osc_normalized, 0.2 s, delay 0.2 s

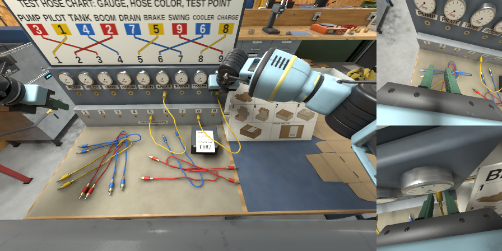R 671 -131 198, 55 2 -84, 3 -100 -1, 26. L 501 438 259, 57 0 -82, 0 -100 0, 27. Base. Head 0 47. Camera 144 0 548, 68 0 -73, 0 -100 0

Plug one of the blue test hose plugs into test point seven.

[-0.120, -0.035, 0.141, 0.000, 0.000, 0.000, 0.52, 0.002, 0.029, -0.091, 0.000, 0.000, 0.256, 0.52, 0.000, 0.000, 0.000, 0.000, 0.000]
